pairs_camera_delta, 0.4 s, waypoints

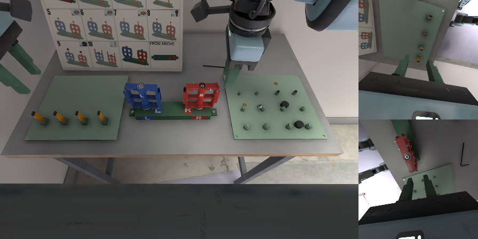R 115 -100 402, -1 50 87, 9 -86 50, 28. L -323 -87 366, -1 50 87, 0 87 -50, 45. Base. Head 0 60. Camera 439, 0 -50 -87

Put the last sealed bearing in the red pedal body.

R: position x=+104 y=+35 z=+69 rotation rx=-0.1 ry=+14.2 rz=+24.6 | L: position x=+0 y=+0 z=+0 | head pan=+0.1 tilt=-0.1
